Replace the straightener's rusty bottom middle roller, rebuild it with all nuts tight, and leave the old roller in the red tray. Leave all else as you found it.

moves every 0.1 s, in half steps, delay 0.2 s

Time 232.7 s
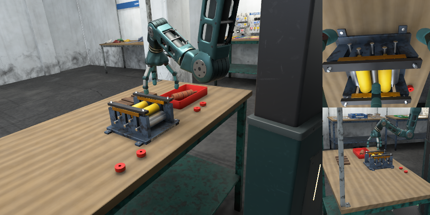C522 R493565487500600500524500403124t500430653i562536653m439535653e531534420

R589534547502530499500t500506500i490494500m510494500
R587542543501530497500t500507500i490494500m510494500
R584546543501530497500t500508500i490494500m510494500
R585546544502530499500t500508500i490494500m510494500
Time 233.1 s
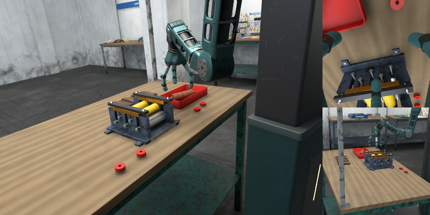C522 R512570497499600500503500400103t500436653i550529653m450529653e534535421

R585548544502528499500t500508500i490494500m510494500
R578554542502526499500t500508500i490494500m510494500
R569560535502524499500t500508500i490494500m510494500
R547560524502520499500t500511500i495497500m505497500
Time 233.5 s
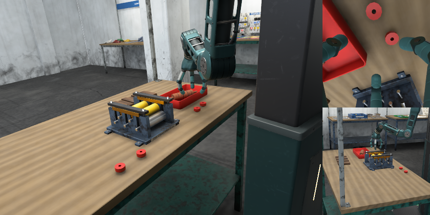C522 R530580506500600500482500402078t500446653i538522653m461522653e536534425

R521550513502514499500t500512500i495497500m505497500
R505530504t500512500i498499500
R500510500t500502500i494497499m506497499
Rt500508497i487492495m513492495
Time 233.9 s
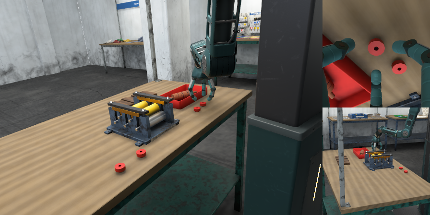C522 R538591510500600500469500405058t500459653i531518653m469518653e537533427

Rt500502500i499499500m501500500
R500502500t500503500i504502501m496502501
R500514500t500500501
R500526500
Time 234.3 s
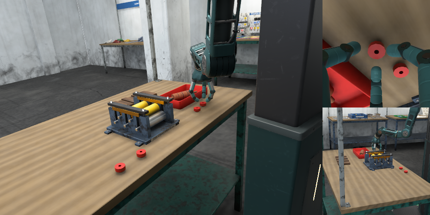C522 R538592510500600500469500405041t500466651i522513650m477513650e537533427

R500528500
R500524500
R500514500
hold
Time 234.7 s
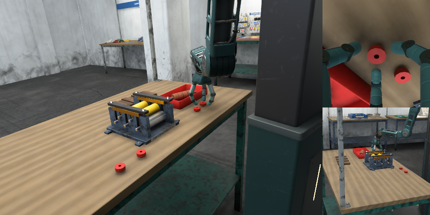C522 R538596510500600500469500405052t500465652i530517652m470517653e537533427

hold
Rt500502500i498499500m503498500
Rt500508500i493496500m508496500
Rt500511500i490494500m511494500
Rt500511500i490494500m511494500
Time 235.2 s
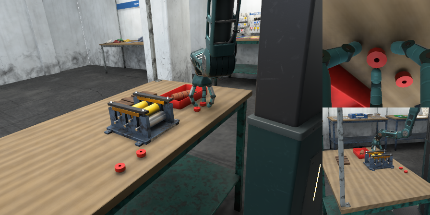C522 R538598510500600500469500405050t500466652i529517652m471517653e537533427

Rt500503500i498499499m502499499
Rt500504499i494497498m506496498
Rt500507497i490494495m510494495
Rt500510496i486492494m514492494
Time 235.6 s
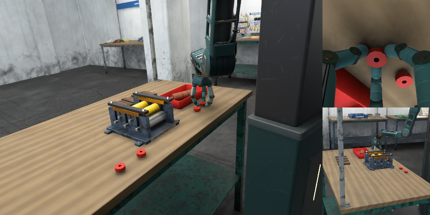C522 R538598510500600500469500405030t500476652i521512652m480512653e537533427

Rm513493494
hold
R499496498
R497476499500498500500
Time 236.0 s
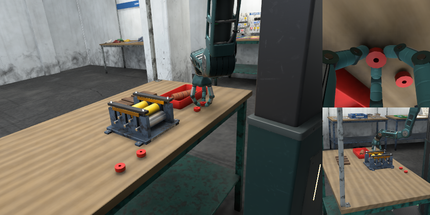C522 R538598510500600500469500405026t500478652i519511652m482510652e537533427

R489454498500496500500
R461440492500488500500
R431436483500480500500
R411440478499474498500
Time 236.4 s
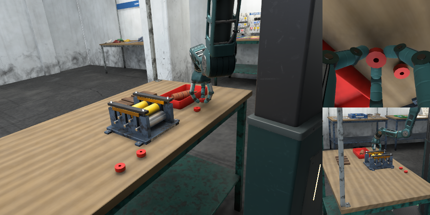C522 R537591510500600501471500404026t500478652i519511652m482510652e537533427

R402448479500470500500
R400456480498468501500
R400458480498468501500
R399458478498468501500
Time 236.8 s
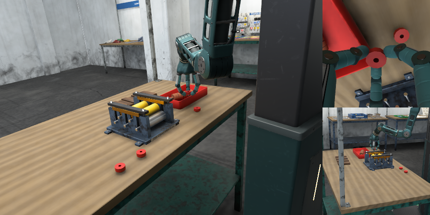C522 R516579505501600501493501400026t500478652i519511651m482510652e533534425

R401458477498468501500
R399458478498468501500
R399458478500468500500
R398462477501468502500
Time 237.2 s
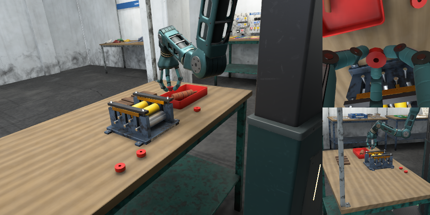C522 R495570500501600500517500401026t500478652i519511651m482510652e527533428

R398466477499468503500
R395472476498472501500
R399482478498476501500
R424504483498482501500
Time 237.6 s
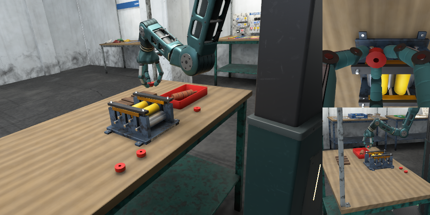C522 R476563496500600501536500407026t500478652i519511651m482510652e521531430

R455524489500488500500
R481522493500494500500
R494508499
hold
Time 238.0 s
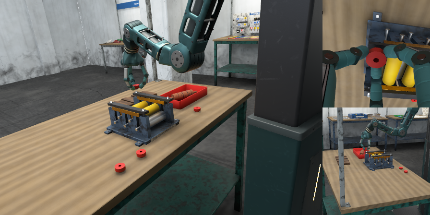C522 R462565493501600500547499412026t500478652i519511651m482510652e514528432

hold
R500500500501500502500
hold
R502500499
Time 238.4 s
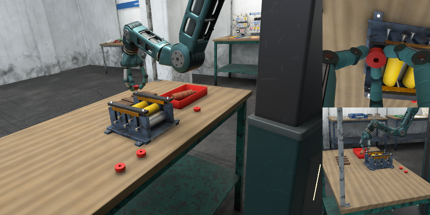C522 R462565493500600500547500412026t500478652i519511651m482510652e514528432

hold
R503504501
R500510500
R500512500
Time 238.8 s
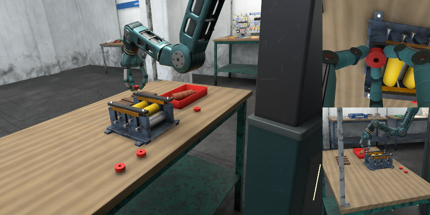C522 R462565493500600501547501412026t500478652i519511651m482510652e514528432

R500510500500504500500
R500506500500532500500
R500502500500564500500
R500502500500582500500
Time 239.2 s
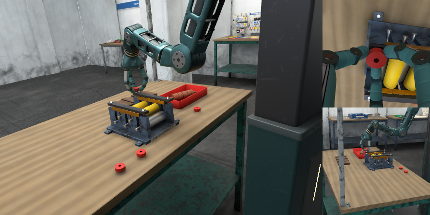C522 R462567493500600500544500410026t500478651i519511651m482510652e514529432

R500502500500584500500
R500502500499584498500
R500502500499578498500
R500502500500550500500
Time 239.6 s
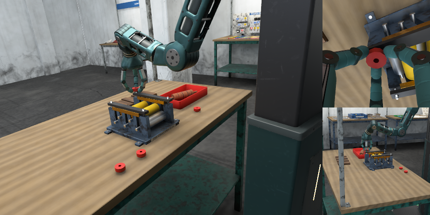C522 R462567493500600500489500401026t500478651i519511651m482510652e509527433

R500502500500520500500m512492494
hold
hold
Rt500506498i491494496m509494496
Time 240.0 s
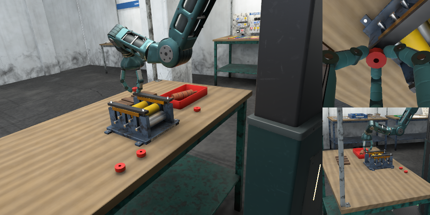C522 R462567493500600500460500409026t500478651i519511651m482510652e504524435

R500502500500496500500t500502499i497498499m503498499
R500502500500494500500t500499500i501500500m499500500
R501500494500492500500t500499500i501501500m499501500
R507500471498492501500t500498500i501501500m498501500
R511500447498492501500t500498500i502501500m498501500
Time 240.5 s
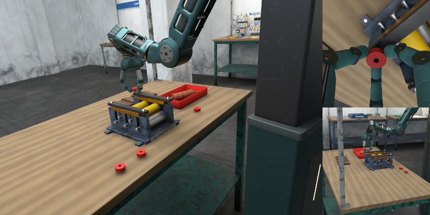C522 R462567493500600501462501408028t500477652i520511652m481511652e505524435

R510500443500490500500t500497499i505503500m494503500
R502500448500488500500t500497498i508505500m491505500
R482500462498488501500t500498498
R467500476498490501500i506503500
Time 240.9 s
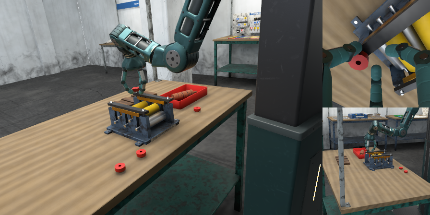C522 R465567485500600501466501406041t500466653i523513652m477513652e509527430

R458500494498490501500
R450500512499488503500i502501501
R454500528501486502500
R469502537501486502500t500491502
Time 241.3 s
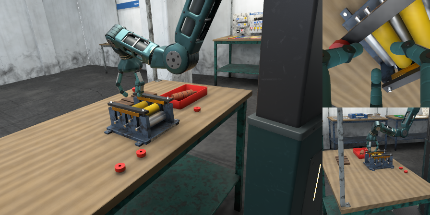C522 R459567480500600500472500404047t500472650i529517652m471517652e506527428

R492502539498488501500t500489503
R514502536498490501500t500489503
R534500523500490500500t500491503
R544498509501490502500
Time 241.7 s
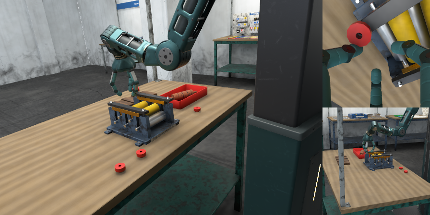C522 R455567486500600500479500402052t500466651i530517653m471517652e504525431

R547498495500490500500t500498501
R542500484500490500500t500502500
R527500475500490500500t500505500
R513500469500492500500t500507499
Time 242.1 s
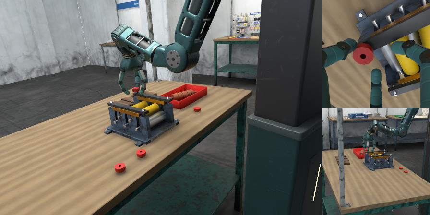C522 R464567487500600500487500401057t500457654i530517653m471517652e511528429

R494500470500492500500t500507499
R478502474500490500500t500509498
R460500483498488501500t500509498
R446498495499488503500t500509498
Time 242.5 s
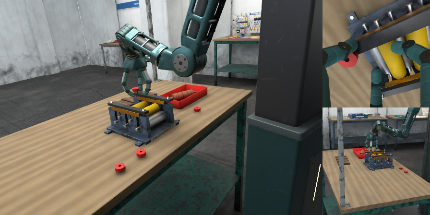C522 R466568481501600500492501400055t500460653i530517653m471517652e514530426

R437498511501486504500
R453500527501486502500t500497501
R480502535500488500500t500494502
R507500536498490501500t500494502
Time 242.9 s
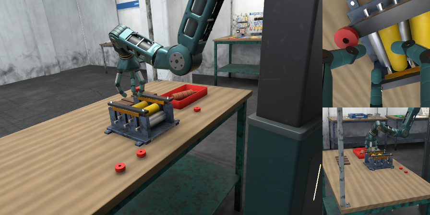C522 R457567481500600501499501400048t500472651i530517653m471517652e509528428

R529498529499490503500
R541498518501490502500
R551500504502492499500t500499500
R549502491499494498500
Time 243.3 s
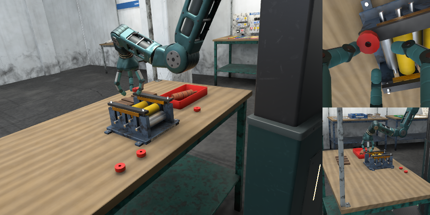C522 R459567487499600500506500400053t500464653i530517653m471517652e509527430

R540502478499492498500t500506498
R525500469499492498500t500508498
R503500464500490500500t500508498
R482500466500490500500t500508498
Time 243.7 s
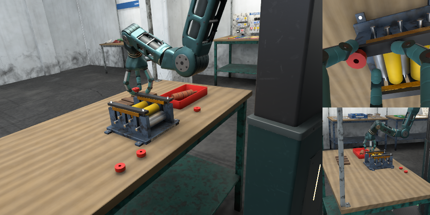C522 R468567485500600500512500401054t500462653i530517653m471517652e517531426

R467500476500490500500
R452500486499490503500
R452500503500490500500t500497501
R461502517500490500500t500494503
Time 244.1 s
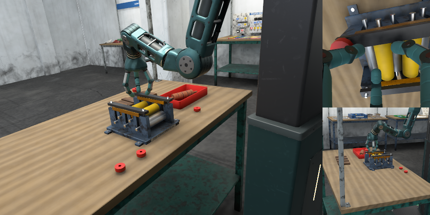C522 R464567480500600500518500402046t500474650i530517653m471517652e516531424

R479502531498490501500t500492503
R500502536498490501500t500492503
R521500534500490500500t500491502
R535500527500492500500t500492502
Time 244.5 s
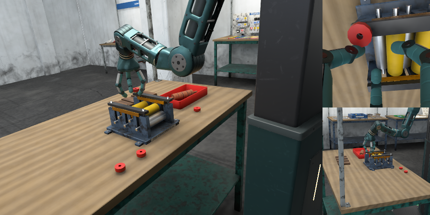C522 R459568483500600500524500403048t500471651i530517653m471517652e513530427

R550502517500492500500
R551502504500492500500
R544502490499492498500t500504499
R529500476499492498500t500506498
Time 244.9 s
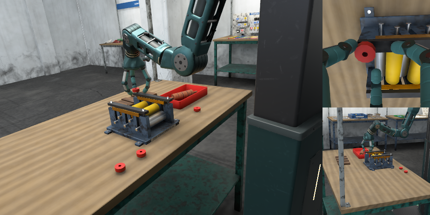C522 R465568488499600500531500405056t500458654i530517653m471517652e516530428

R508500468500492500500t500507498
R489502466500492500500t500507498
R471500471500490500500t500507499
R455500475498488501500t500506499
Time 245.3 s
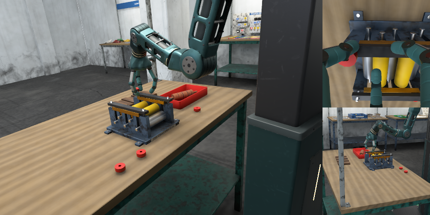C522 R471568484500600500536500407054t500463653i530517653m471517652e521532425

R447500489501486502500
R453502505500488500500t500494502
R471502524500490500500t500492502
R491500537498490501500t500493502
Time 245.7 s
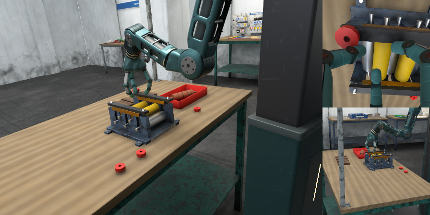C522 R464568480500600501542501409047t500473650i530517653m471517652e519532424

R516500538498492501500
R527498533500492500500
R526500521502496499500
Rt500504499
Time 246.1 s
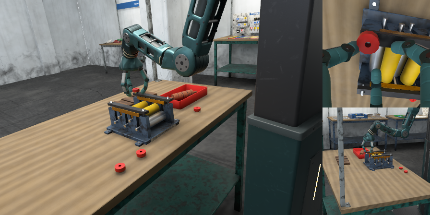C522 R462568487499600500549500413054t500462653i530517653m471517652e516530428

Rt500505499
Rt500506498
Rt500507498
Rt500508498
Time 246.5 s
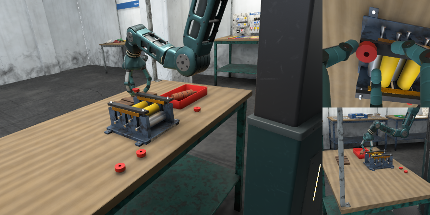C522 R464568489500600500550501413055t500461653i530517653m471517652e517530429

R513500498t500509498
R529500500t500509498
R539500498t500510498
R539500483t500511498
R526500471t500511497
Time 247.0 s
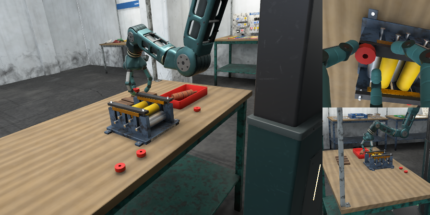C522 R465568490500600501550501413055t500461653i530517653m471517652e518531428

R508500461t500510497
R486500461t500506498
R468500466t500503500
R457502476t500498501
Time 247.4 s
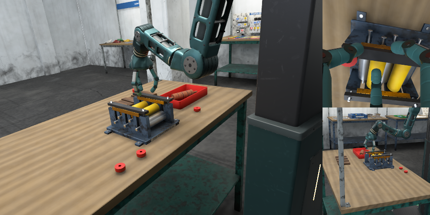C522 R472568486500600500549500413048t500470651i530517653m471517652e522532424

R453502483t500495502
R455500501t500493502
R463500532t500494501
R481500558t500495501
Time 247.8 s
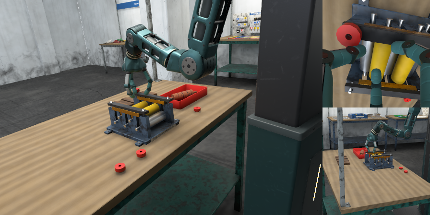C522 R462568480500600500550500413048t500472651i530517653m471517652e518531424

R508500567
R524500554
R519500528
hold
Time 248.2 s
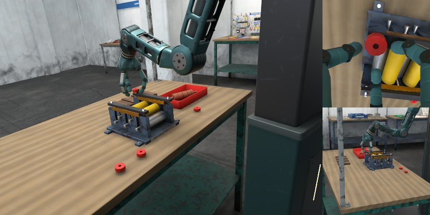C522 R461568491500600500550500413051t500466652i530517653m471517652e515529431

hold
hold
hold
R500478500
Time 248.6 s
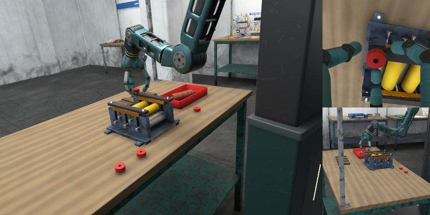C522 R462568493500600500550500413052t500466652i530517653m471517652e515529432

R507458500500502500500
R537458502500510500500
R574478503500520500500
R598504502500526500500
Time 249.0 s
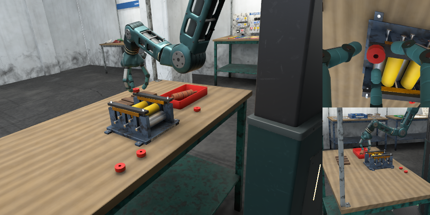C522 R462564493500600500549500413052t500466652i530517653m471517652e514528432

R606526504500530500500
R605542502499532498500
R602550502499534498500
R599554504500534500500
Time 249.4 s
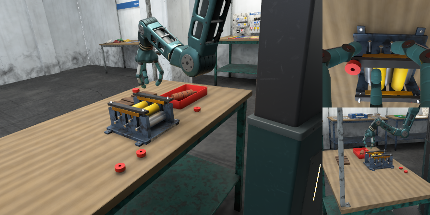C522 R483565494499600500531501405052t500466652i530517653m471517652e526533426

R596558503500534500500
R596558503500534500500
R598558502501534497500
R598558502501532497500
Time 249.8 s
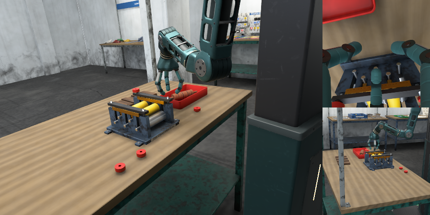C522 R504576494499600500507500400052t500466652i530517653m471517652e534535418

R593556503502528499500
R578548501502522499500
R556538501502516499500
R530522502
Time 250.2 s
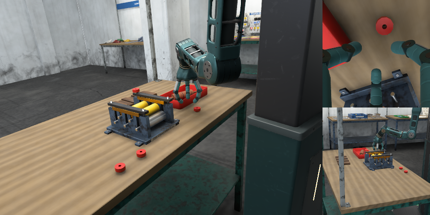C522 R521587495499600500487500401052t500466652i530517653m471517652e537535414

hold
R500500500499500498500
hold
R500498500500500500500
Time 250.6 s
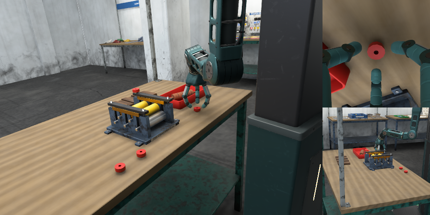C522 R529592495500600500480500402052t500466652i530517653m471517652e537536412

R500502500
R500514500
R498526501
R498528501
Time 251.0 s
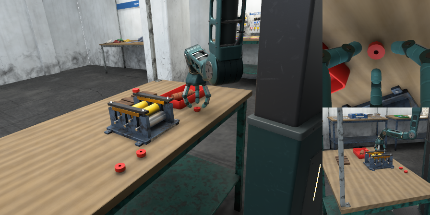C522 R529592495500600500480500402052t500466652i530517653m471517652e537536412

R498522501
R499512498
R500504500
hold
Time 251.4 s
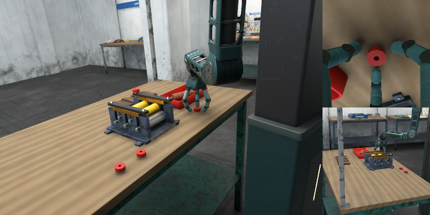C522 R529597495500600500480500402052t500466652i530517653m471517652e537536413

hold
Rt500503500i497498500m502499500
Rt500508500i492495500m507496500
Rt500512500i489494500m510494500
Rt500512500i489494500m510494500
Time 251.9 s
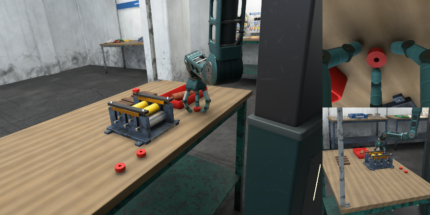C522 R529597495500600500480500402046t500469652i528516653m472516652e537536413

Rt500501500i497498499m502499500
Rt500505498i492496497m506496498
Rt500509496i488493494m511494495
Rt500509497i490494496m510494496
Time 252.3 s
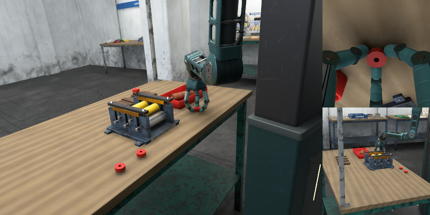C522 R529597495500600500480500402030t500476652i519511652m480512652e537536413

Ri491495496
Rm509495496
R499496498i490495496
R499478498500498500500
